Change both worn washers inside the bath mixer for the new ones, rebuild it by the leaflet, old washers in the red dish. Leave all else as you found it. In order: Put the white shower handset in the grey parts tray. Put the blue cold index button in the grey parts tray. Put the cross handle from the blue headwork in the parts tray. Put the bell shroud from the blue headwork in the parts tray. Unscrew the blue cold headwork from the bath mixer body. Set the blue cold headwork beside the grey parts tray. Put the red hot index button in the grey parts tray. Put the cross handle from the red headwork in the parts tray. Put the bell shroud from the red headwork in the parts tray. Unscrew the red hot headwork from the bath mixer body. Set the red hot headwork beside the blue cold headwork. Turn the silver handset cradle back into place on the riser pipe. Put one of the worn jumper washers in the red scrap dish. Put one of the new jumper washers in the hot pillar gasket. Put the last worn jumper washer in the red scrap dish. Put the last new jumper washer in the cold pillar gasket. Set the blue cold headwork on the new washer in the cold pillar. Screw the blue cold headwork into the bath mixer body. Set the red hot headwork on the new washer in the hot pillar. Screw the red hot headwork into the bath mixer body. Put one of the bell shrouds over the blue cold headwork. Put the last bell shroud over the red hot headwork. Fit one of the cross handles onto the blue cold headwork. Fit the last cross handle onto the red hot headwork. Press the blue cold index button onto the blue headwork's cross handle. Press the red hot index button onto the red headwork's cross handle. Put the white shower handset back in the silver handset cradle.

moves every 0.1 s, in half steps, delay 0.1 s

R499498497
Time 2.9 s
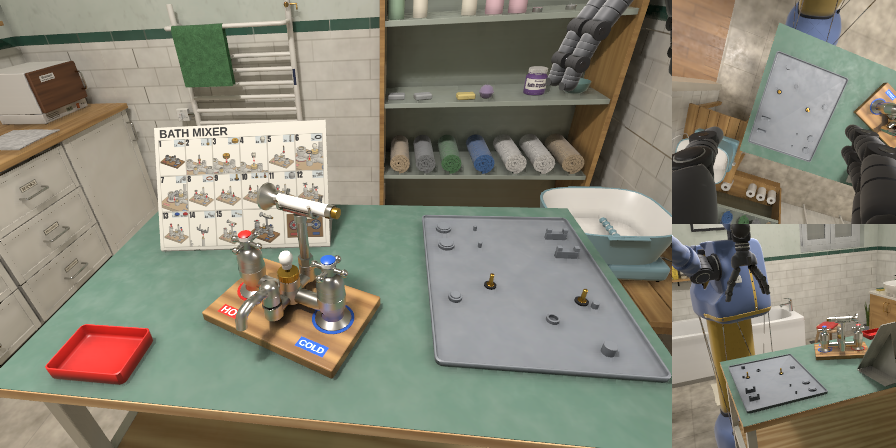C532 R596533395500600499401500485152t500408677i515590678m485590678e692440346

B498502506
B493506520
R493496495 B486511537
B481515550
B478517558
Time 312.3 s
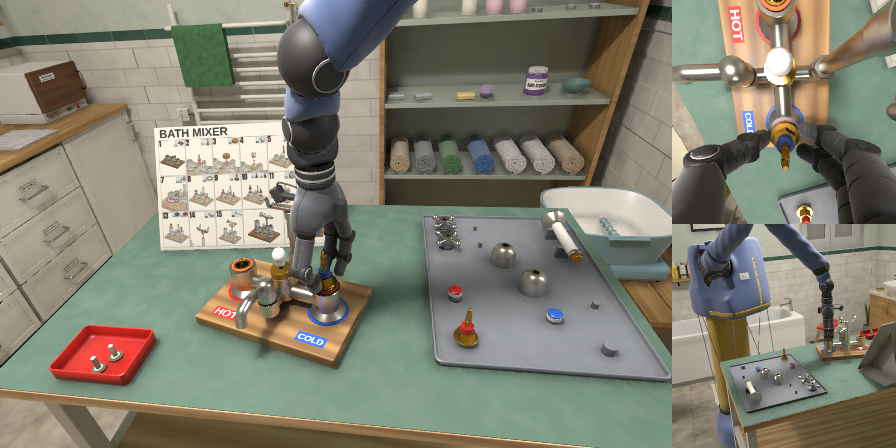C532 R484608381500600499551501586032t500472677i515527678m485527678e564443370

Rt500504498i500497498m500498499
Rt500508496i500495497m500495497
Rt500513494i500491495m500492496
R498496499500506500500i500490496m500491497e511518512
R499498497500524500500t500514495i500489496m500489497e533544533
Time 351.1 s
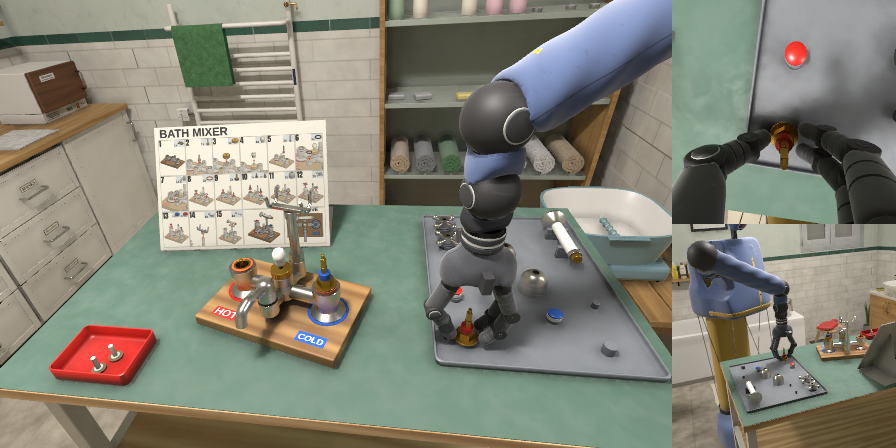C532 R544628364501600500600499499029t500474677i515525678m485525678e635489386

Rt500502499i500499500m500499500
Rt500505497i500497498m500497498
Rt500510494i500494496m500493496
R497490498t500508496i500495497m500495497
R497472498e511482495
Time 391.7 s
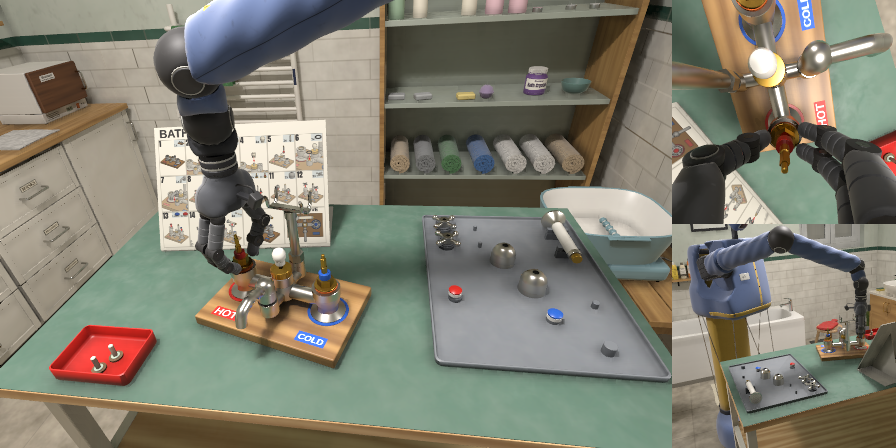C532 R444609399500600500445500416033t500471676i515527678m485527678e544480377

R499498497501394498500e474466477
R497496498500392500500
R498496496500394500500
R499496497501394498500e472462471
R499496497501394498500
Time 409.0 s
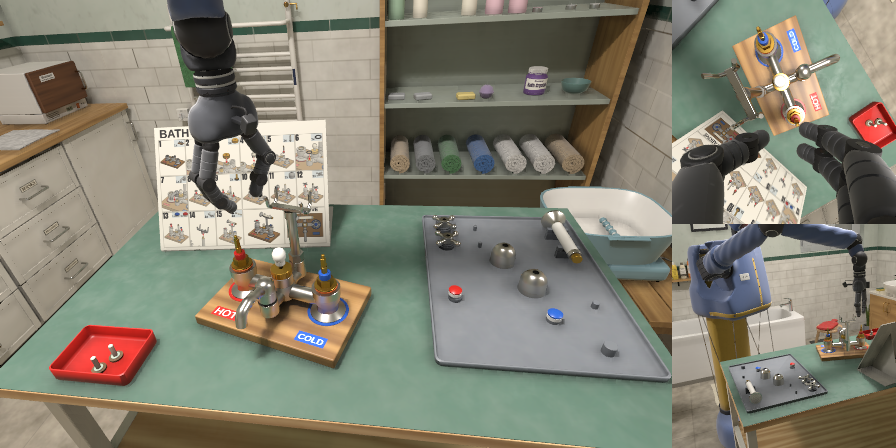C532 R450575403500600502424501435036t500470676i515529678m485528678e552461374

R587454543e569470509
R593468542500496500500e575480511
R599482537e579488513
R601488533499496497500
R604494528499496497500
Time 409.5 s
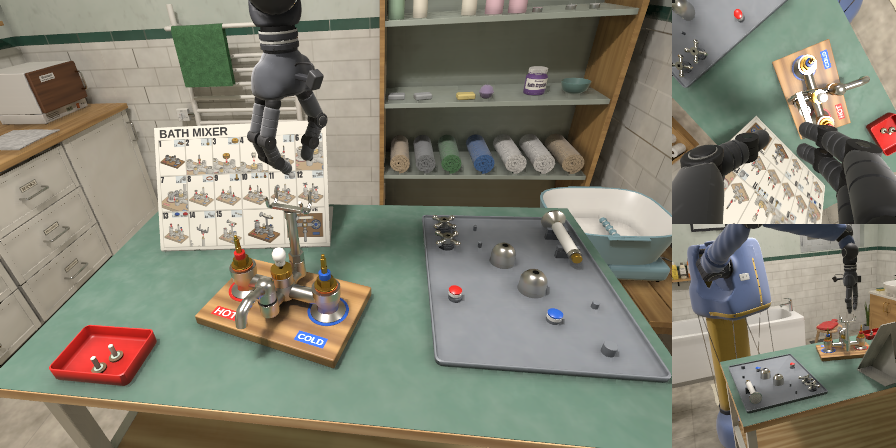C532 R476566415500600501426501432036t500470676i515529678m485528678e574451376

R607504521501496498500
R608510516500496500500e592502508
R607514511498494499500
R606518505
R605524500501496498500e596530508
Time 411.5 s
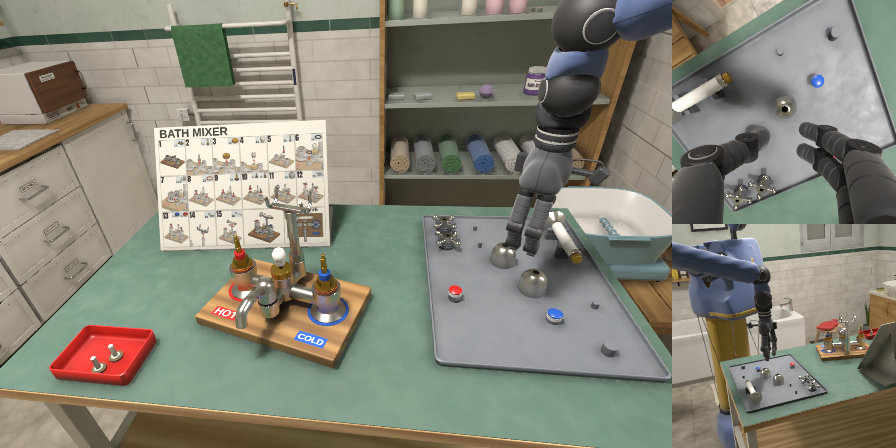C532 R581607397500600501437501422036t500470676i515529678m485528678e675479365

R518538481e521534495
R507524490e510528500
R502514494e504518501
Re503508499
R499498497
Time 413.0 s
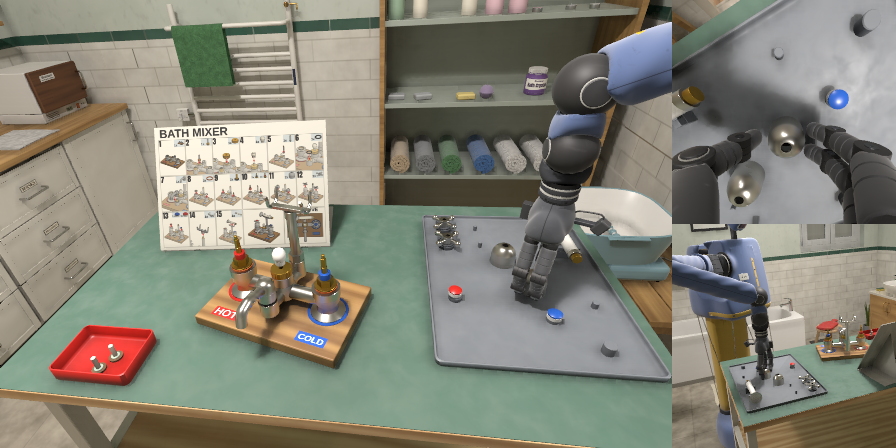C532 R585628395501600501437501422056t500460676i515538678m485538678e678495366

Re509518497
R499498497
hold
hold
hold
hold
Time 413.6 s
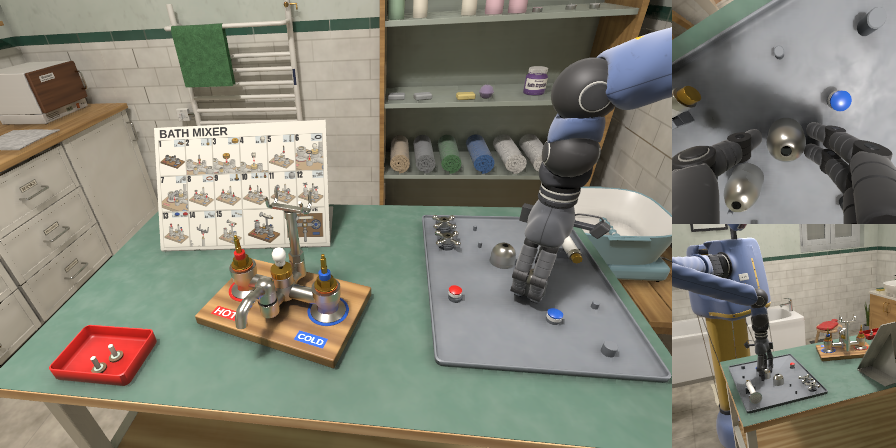C532 R585629395501600500438501422056t500460676i515539678m485538678e679498366

R497498498t500508500i500491500m500492500
R494498498t500512500i500487500m500488500
Rt500512500m500489500
Rt500502499i500498499m500499499
Rt500506497i500495497m500497498
Rt500512496i500490496m500493497
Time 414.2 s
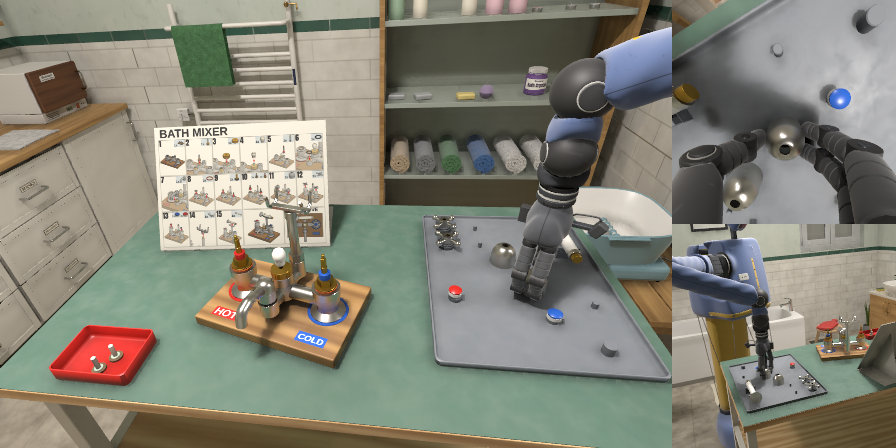C532 R584629395501600500438501422041t500467677i515531679m485530679e678498367

Rm500492498
R499494497t500513496i500489497m500491498
R499486497
R497476498i500488497
R483458496t500512497
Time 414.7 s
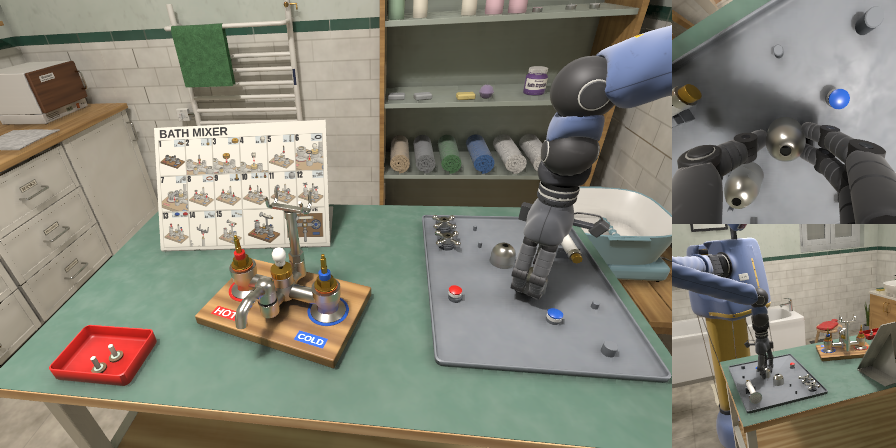C532 R584628395500600501438501422040t500468676i515531678m485530677e679497367

R468440493
R444430490e466464518
R421430487e443458529
R410434486e433460534
R407440484e428464533
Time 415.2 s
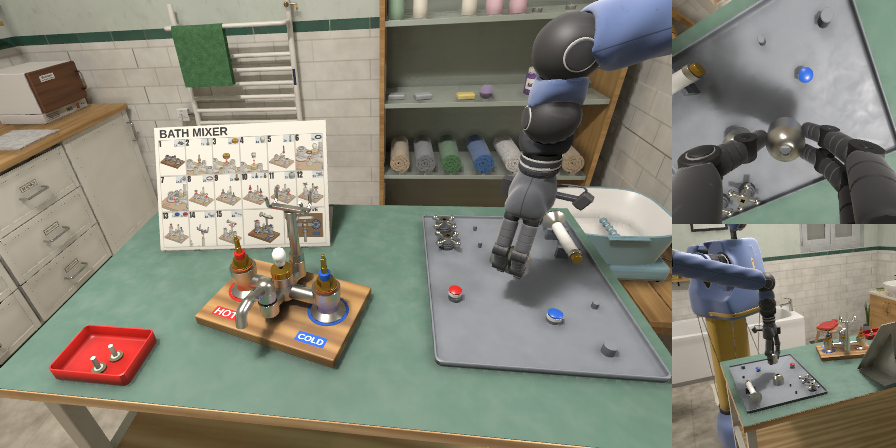C532 R571612393501600501438501422040t500468676i515531678m485530677e671489370

R404444485e424466533
R402448483e421466530
R401450485e417470528
R399454484e409454522
R398456483e402438515
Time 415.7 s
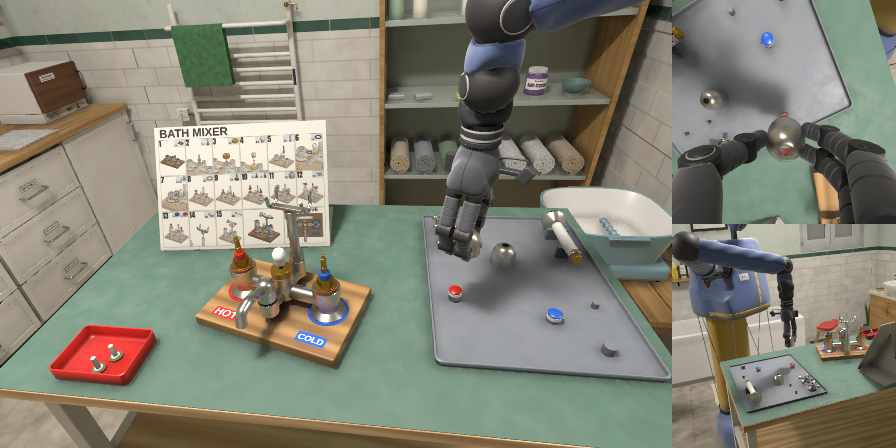C532 R544598389501600501438501422040t500468676i515531678m485529677e648479379

R398458483e406450513
R397460484e410472513
R397464484e413482513
R397468484e408484510
R395472483e408486507
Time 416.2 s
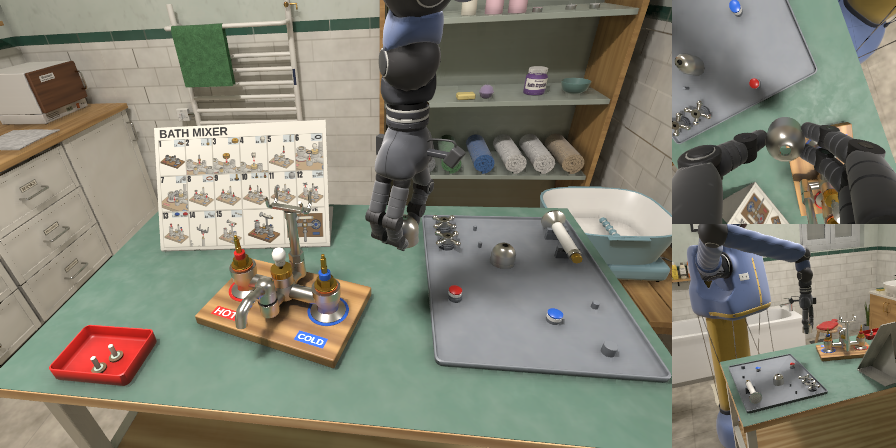C532 R516589386501600500438501422040t500468676i515531678m485529677e621467383

R392478484e405492505
R393486482e406498503
R404500485e413508503
R421518487e426520505
R454540493e454534510
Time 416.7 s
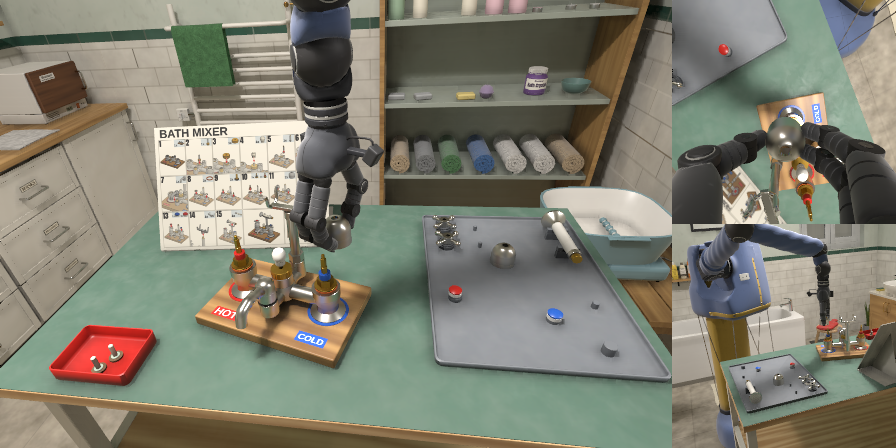C532 R489586382501600500438501422040t500468676i515531678m485529677e593464384

R483554496e478538511
R498550499
R499540497
R499524497
R501514496
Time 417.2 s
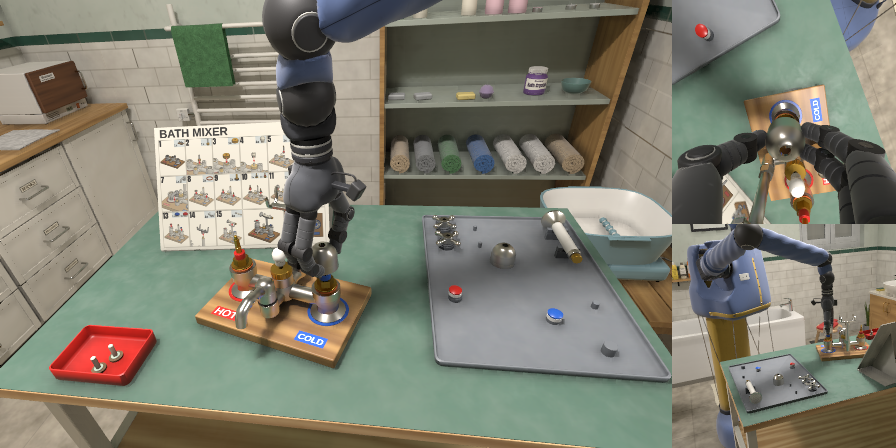C532 R485599382501600500438501422040t500468676i515531678m485529677e585472386

R498504496
hold
R499496497
hold
hold
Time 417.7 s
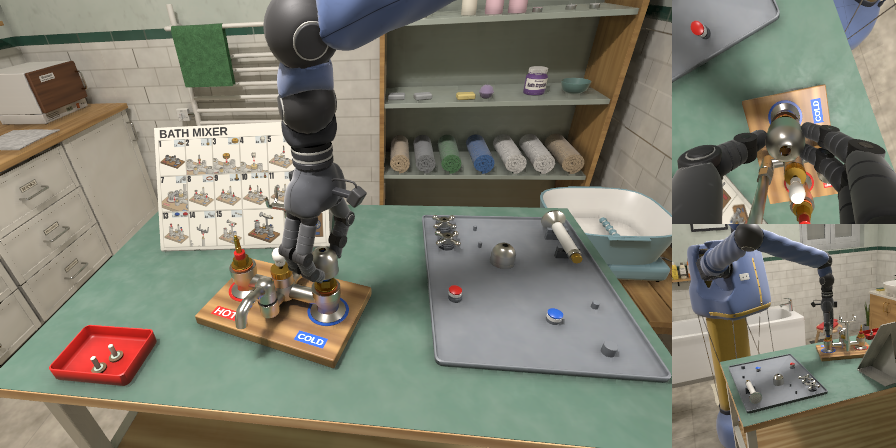C532 R485601381501600500438501422040t500468676i515531678m485529677e585474386

R499500497
R502504497
R503506495
R501504496
R499504497502502501500
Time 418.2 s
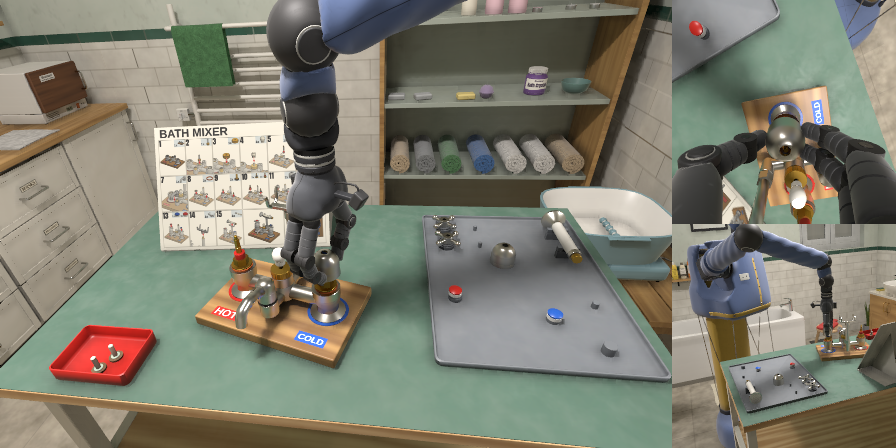C532 R485602381501600500438501422040t500468676i515531678m485529677e586474387

R498506499
R499506497500500500500
R498506496
R498504496
R499504497
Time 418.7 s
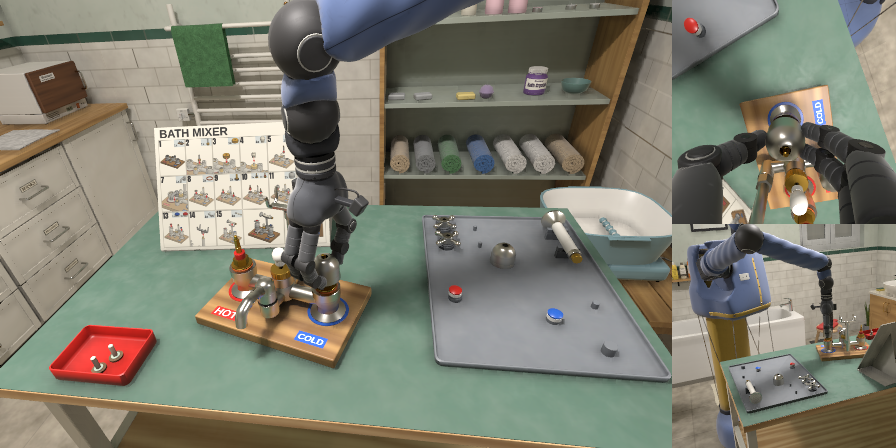C532 R485604381500600501437501422040t500468676i515531678m485529677e585476387

R499506497
R499510497
R499508497
R499508497
R499508497
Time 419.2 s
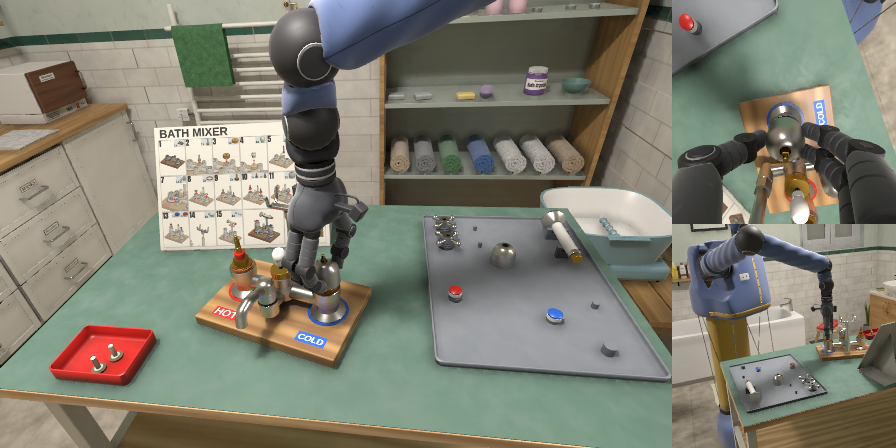C532 R485607381500600501437501422040t500468676i515531678m485530677e585478388

R499508497
R499506497e499504502
R501506498e497504501
R499496497e503508502
R501492496e508508503
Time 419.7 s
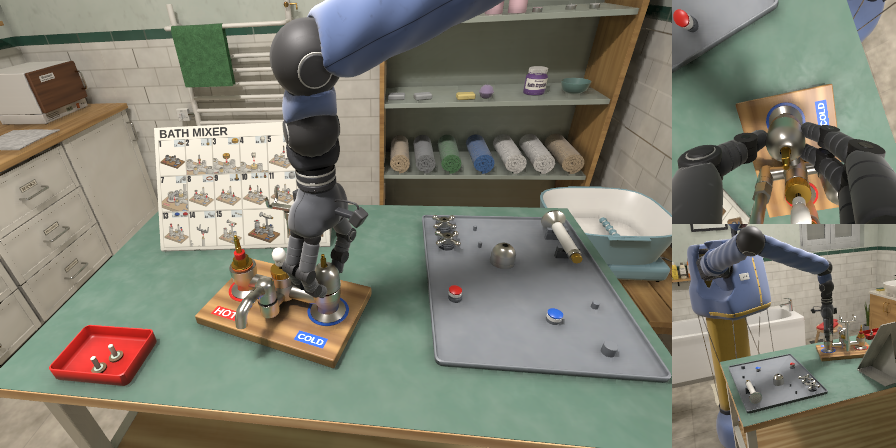C532 R485609381500600501437501422040t500468676i515531678m485530677e584478388

Re502504501
hold
R499498497
hold
Rt500509498i500492499m500494499
R502498497t500503500i500498500m500498500
Rt500499500i500501500m500501500
Rt500498500i500502500m500502500
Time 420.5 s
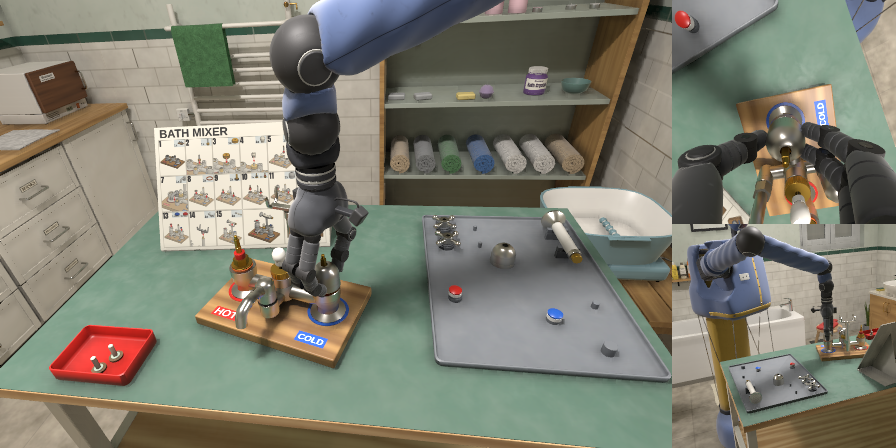C532 R485608381500600501437501422040t500468676i515531678m485530678e585479388

Rt500496500i500503500m500503500
Rt500495500i500505500m500505500
Rm500505500
hold
hold
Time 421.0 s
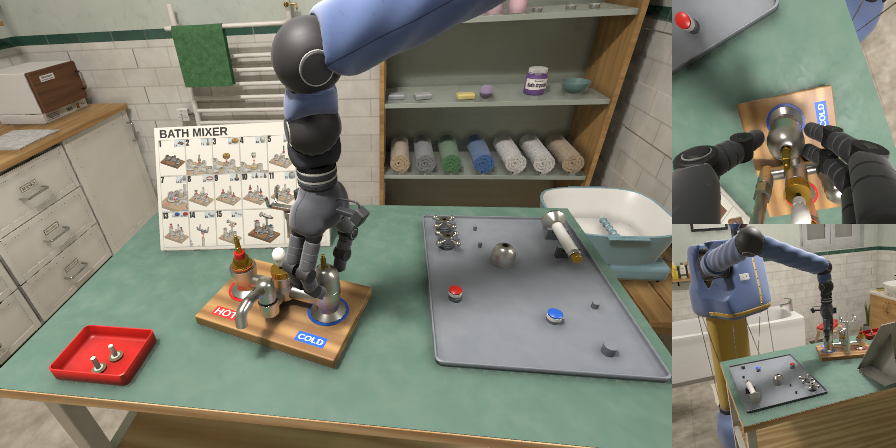C532 R485608381500600501437501422051t500462676i515536678m485536678e585479388

Rt500499500
R498492499
R499470497
R499448497499500502500
R498436496
R499432497e511464491
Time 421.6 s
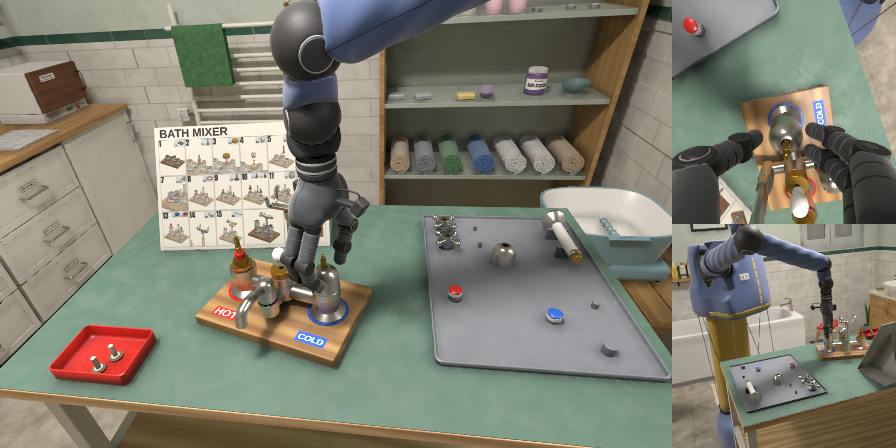C532 R485603381500600500437500422054t500461676i515537678m485538678e587476387

R509434501e517462490
R524438507e533466491
R555454519e559480495
R582466530e586486496
R597480535e595494495
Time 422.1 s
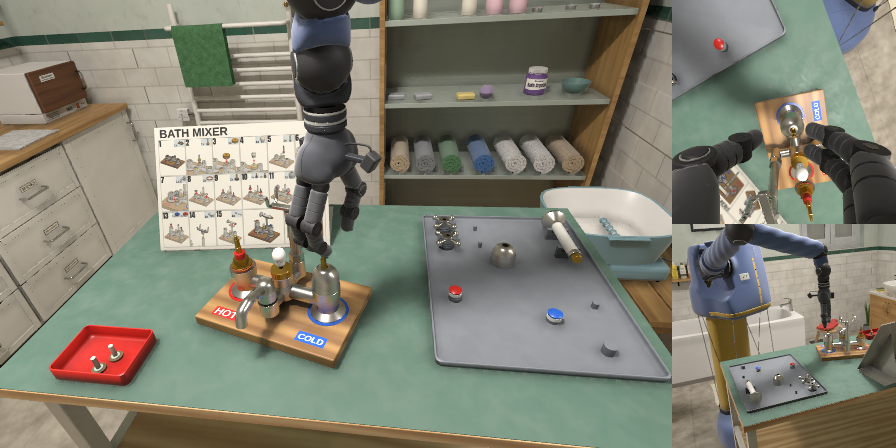C532 R492587384500600500437500422054t500461676i515537678m485538678e596466385

R600490535e594502494
R600502535e589510494
R597506535e589512491
R597508535e587518490
R597512535e587520487
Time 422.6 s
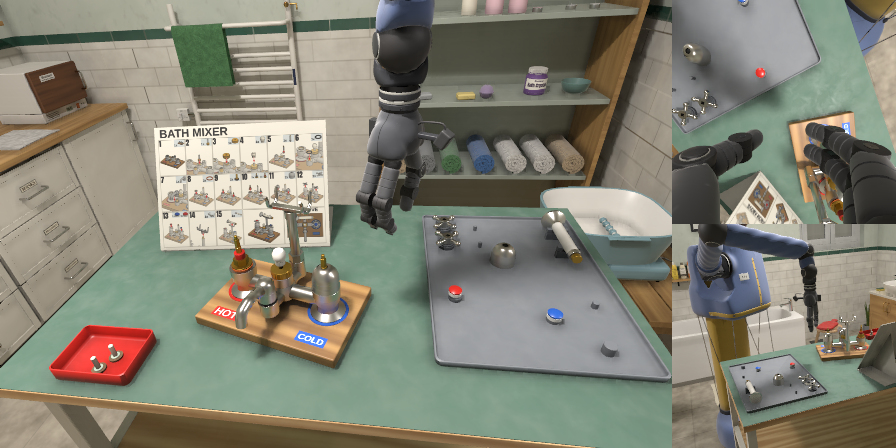C532 R519586394499600500438500422054t500461676i515537678m485538678e623466382

R595518534e583520485
R597522533e579524484
R595524534e579524481
R595528534
R594532533
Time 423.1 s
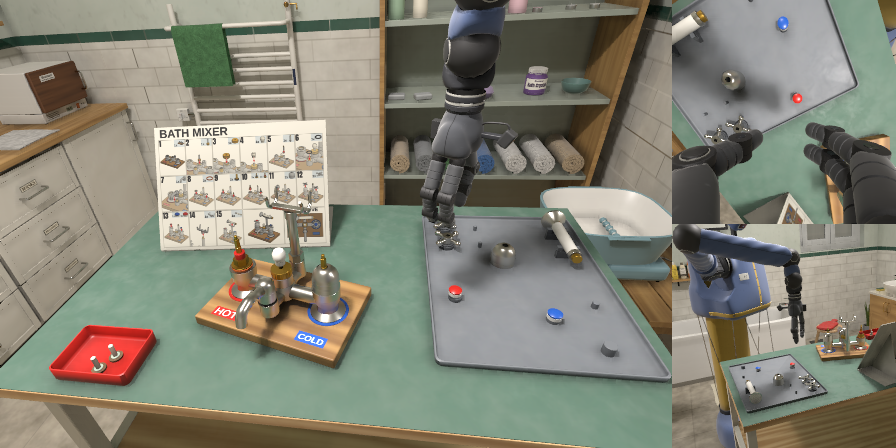C532 R546591404499600500438499422054t500461676i515537678m485538678e646471378

R591538534
R588544531e557530481
R583552528501500498500
R569558523
R554560518
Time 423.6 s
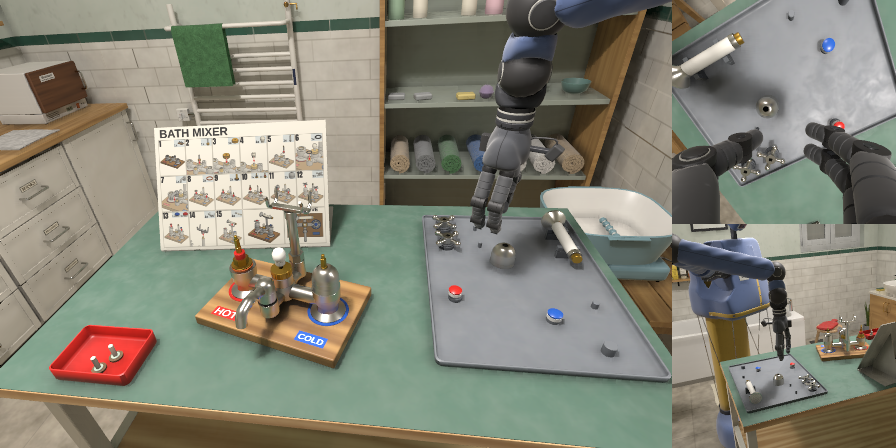C532 R570603414499600500438499422054t500461676i515537678m485538678e664480372

R533548513
R517536504
R506520499
R499510497
R498502496
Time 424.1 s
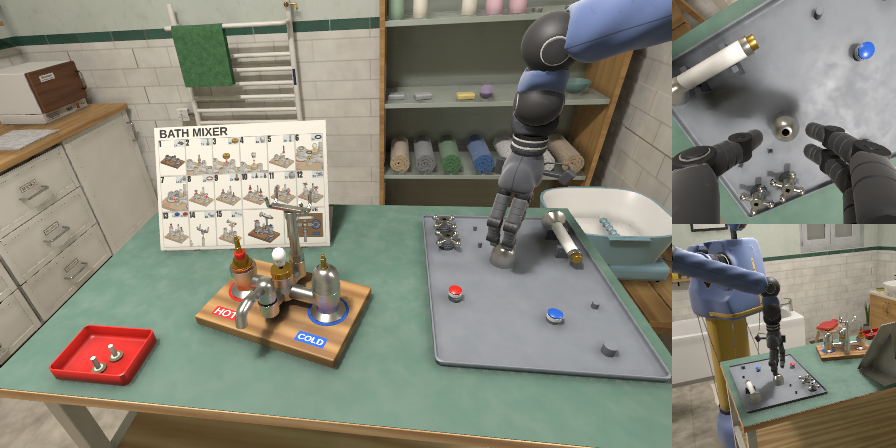C532 R579616417500600500438500422054t500461676i515537678m485538678e669487371

R499498497
hold
hold
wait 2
R497496498
hold
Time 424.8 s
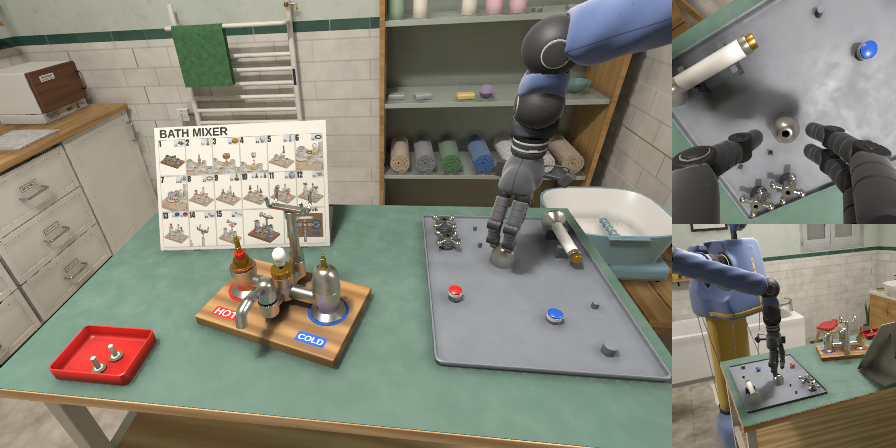C532 R579617417500600500438500422054t500461676i515537678m485538678e669488371

hold
R498500496
R497514498e491504506
R496528499e486512510
R496536499e493534510
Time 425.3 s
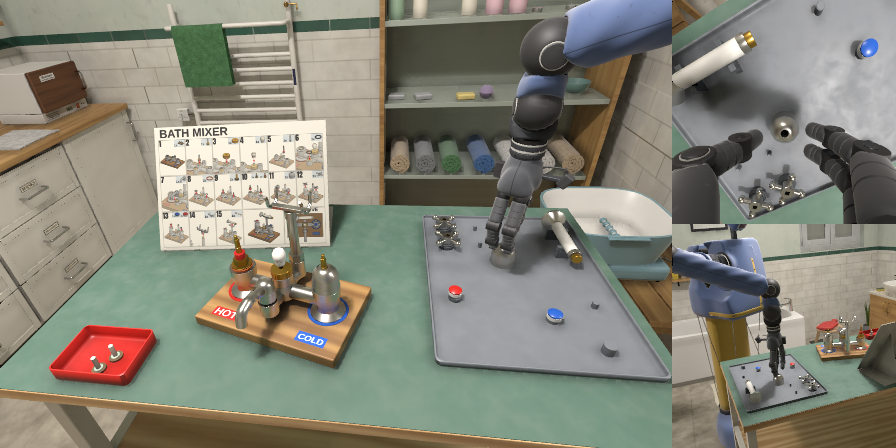C532 R578618417500600500438500422054t500461676i515537678m485538678e668488372

R499538497e503548507
R501530498e501540506
R499520497e497524505
R498512496e498514503
R499508497e499510502
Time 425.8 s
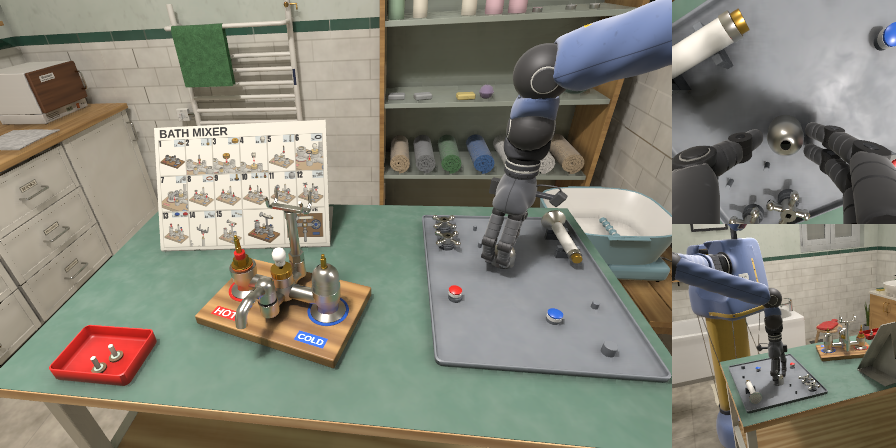C532 R578627418500600500438500422054t500461676i515537678m485538678e667495374

Re499508502
R499498497
hold
hold
Rt500504500i500496500m500496500
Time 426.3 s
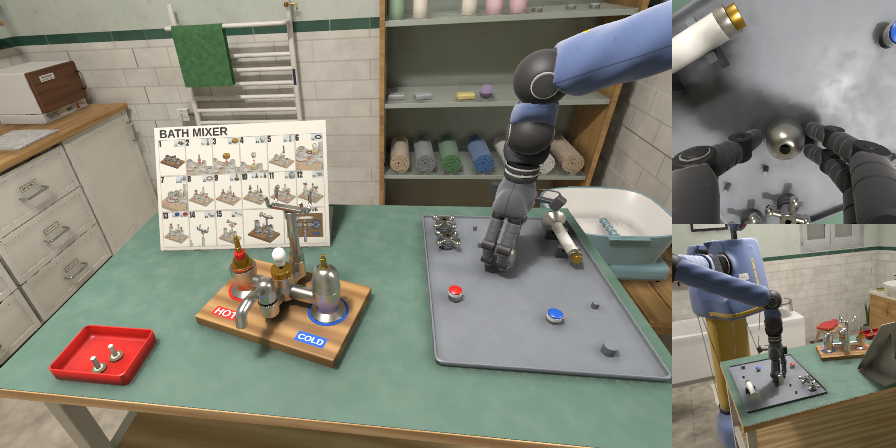C532 R578629417500600500438500422054t500461676i515537678m485538678e667496374

Rt500511500i500488500m500488500
Rt500504500i500497500m500497500
R501496498t500503499i500497499m500497499
Rt500507498i500494498m500496499
Rt500513496i500489497m500491497
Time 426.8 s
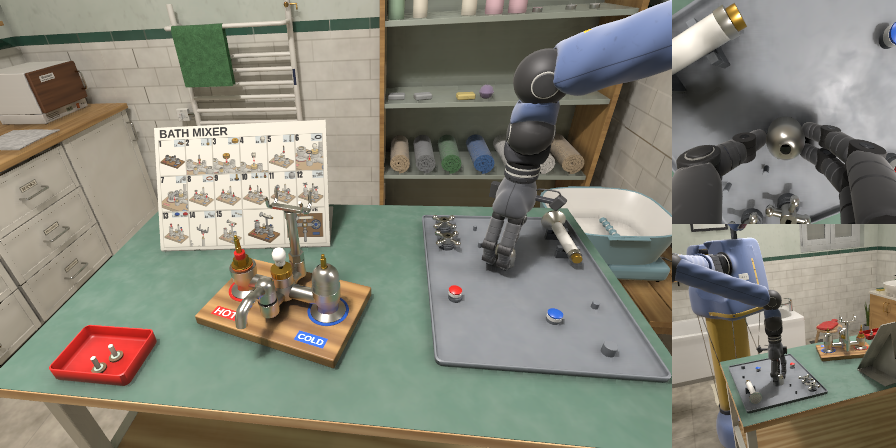C532 R578629417500600500438500422043t500467676i515532678m485532678e667496374

Rt500512497m500492498
R498486496t500513497i500488497m500490498
R496474495t500512497m500491498
R488452496
R475432495499498497500
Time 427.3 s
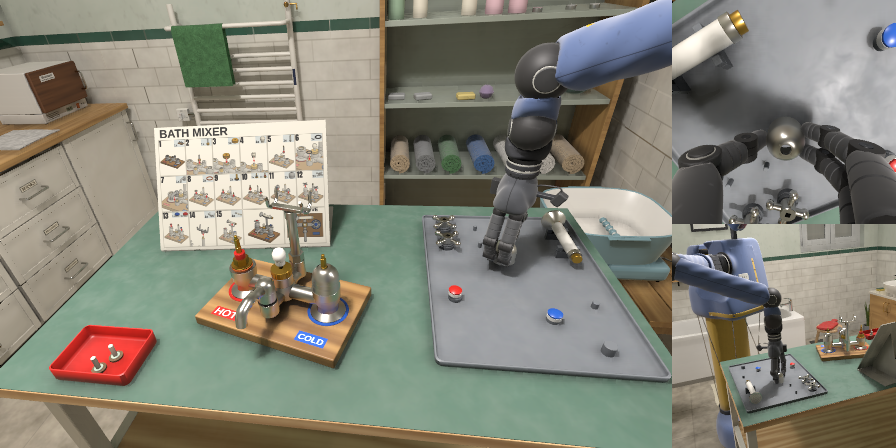C532 R578626417499600500438500422040t500469676i515531678m485530677e668495373

R454418490
R433414488500496500500e459458513
R421418487500496500500e450454516
R417422486498494499500
R411428485498494499500
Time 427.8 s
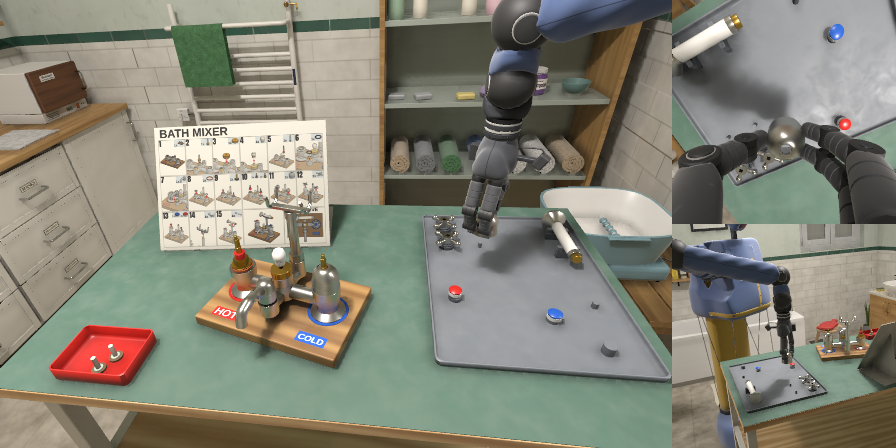C532 R562605415500600501440500420040t500469676i515531678m485530677e660485375

R408432485500494500500
R405436486500494500500e422444514
R405438486500494500500e411430509
R402438483500494500500e414444509
R402442483500494500500e420466510
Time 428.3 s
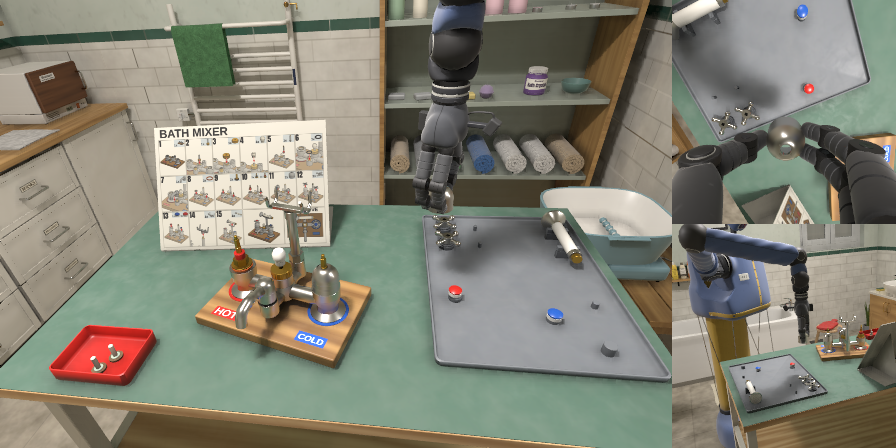C532 R537588412501600500445501417040t500469676i515531678m485530677e639470380

R401446485499494502500e418474509
R399450484499492502500e413470506
R398454483500492500500e402448493
R396456482500494500500e400450489
R393458482502494501500e405470493
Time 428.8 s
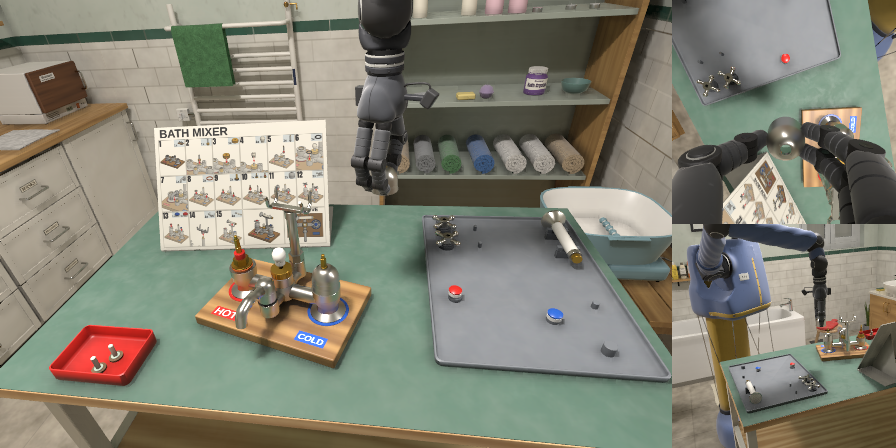C532 R510575408501600500450500413040t500469676i515531678m485530677e614458381

R395462483502494501500e406484496
R395468483500494500500e404492495
R393474482500494500500e401496492
R392480481502494501500e398500490
R389488482502494501500e399506488
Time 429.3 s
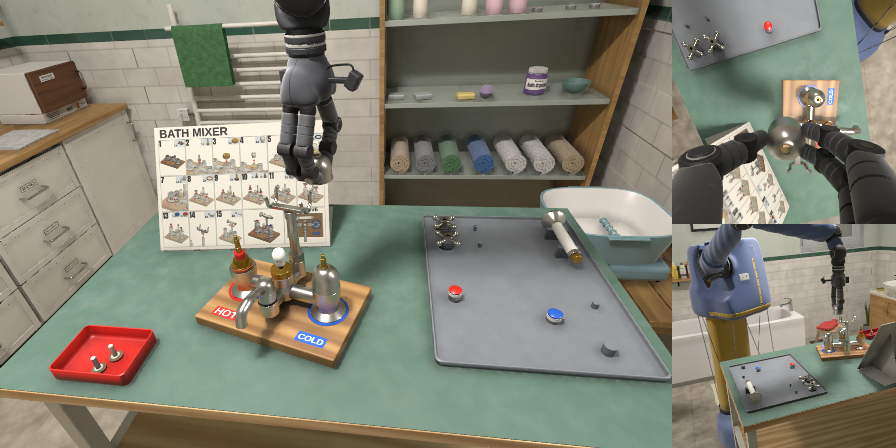C532 R481567404501600500455500411040t500469676i515531678m485530677e587452378

R389500482502494501500e395516486
R392512484502494501500e395524486
R399532484502494501500e401536488
R411554485e411546492
R433576488e430560500
